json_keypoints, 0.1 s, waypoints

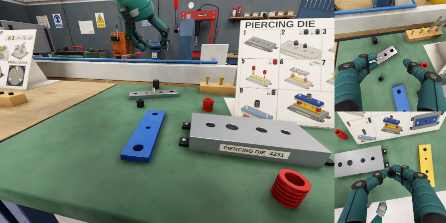R 492 -34 1005, 43 23 -87, 45 -89 -1, 9, tips 0 -14 146, 12 12 147, -12 14 147. L 469 436 1050, 66 25 -71, 35 -94 -1, 57, tips 0 37 145, 12 -36 146, -12 -36 146. Base. Head 46 26. Camera 171 66 1051, 63 65 -44, 72 -70 0
{"right": {"points": [440.9, -61.3, 1110.1, 485.8, -20.4, 1005.6, 499.2, -46.6, 1005.2], "thumb": [0.0, -13.7, 145.6], "index": [11.5, 11.8, 146.8], "middle": [-11.5, 13.7, 146.9]}, "left": {"points": [390.5, 405.6, 1135.1, 482.9, 400.0, 1049.7, 455.9, 471.8, 1050.1], "thumb": [0.0, 37.5, 145.4], "index": [11.5, -36.3, 146.2], "middle": [-11.5, -36.3, 146.2]}, "base": [0.0, 0.0, 0.000], "head": [0.801, 0.451]}

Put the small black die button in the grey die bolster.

{"right": {"points": [447.7, -30.2, 1104.1, 487.3, 3.5, 995.5, 496.8, -14.1, 995.3], "thumb": [0.0, -2.9, 141.4], "index": [11.5, 6.0, 143.9], "middle": [-11.5, 1.7, 142.0]}, "left": {"points": [390.4, 407.0, 1134.1, 483.4, 400.4, 1049.5, 457.3, 472.2, 1049.7], "thumb": [0.0, 36.7, 145.5], "index": [11.5, -36.7, 146.3], "middle": [-11.5, -36.7, 146.3]}, "base": [0.1, -0.3, 0.000], "head": [0.793, 0.451]}
